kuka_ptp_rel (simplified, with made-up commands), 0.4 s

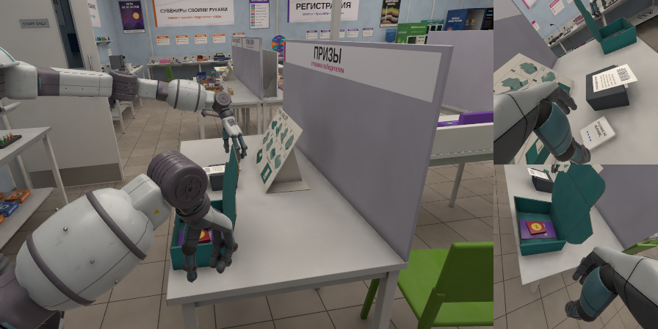R joints 52 44 -21 104 59 -92 -12, 673 -321 929, -19 -16 -97, 74 63 -25, 50, tips 21 23 153, 30 93 155, 6 93 155. L joints 96 48 -90 43 130 -65 -84, 840 510 875, 1 1 -100, -43 90 0, 88, tips 22 -4 153, 30 -112 155, 5 -112 154. Torso joints 495. Base. Camera 690 -870 1400, 14 91 -39, 99 -17 -3

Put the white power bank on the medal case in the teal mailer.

R: PTP_REL {A1 0.08, A2 -0.05, A3 -0.04, A4 -0.13, A5 -0.01, A6 0.00, A7 -0.05}
R: GRIP(50.2)
L: PTP_REL {A1 -4.07, A2 -2.82, A3 2.23, A4 -5.01, A5 0.31, A6 0.57, A7 -3.71}
L: GRIP(78.7)
L: SET_thumb({thumb_x -0.1, thumb_y -5.1, thumb_z 0.0})
L: SET_index({index_x 0.0, index_y 3.7, index_z 0.0})
L: SET_middle({middle_x 0.0, middle_y 3.7, middle_z 0.0})
